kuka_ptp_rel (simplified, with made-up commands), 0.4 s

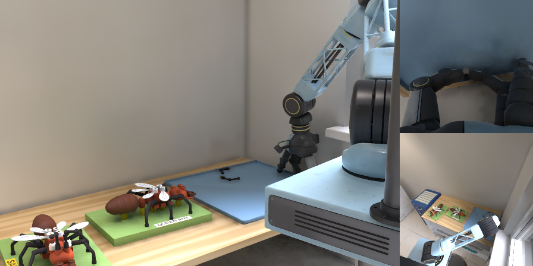R joints 66 58 33 96 -59 40 27, 578 -517 794, 1 -15 -99, 91 -42 7, 9, tips 0 -17 158, 30 113 167, 0 15 160, -30 113 167. Torso joints 523. Camera -353 921 1361, 69 -69 -23, -71 -70 -2

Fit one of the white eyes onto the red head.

PTP_REL {A1 0.03, A2 -1.21, A3 0.37, A4 0.88, A5 0.61, A6 0.29, A7 0.07}
GRIP(0.0)
SET_index({index_x 0.0, index_y -5.8, index_z 3.3})
SET_ring({ring_x 0.0, ring_y -1.5, ring_z 1.0})
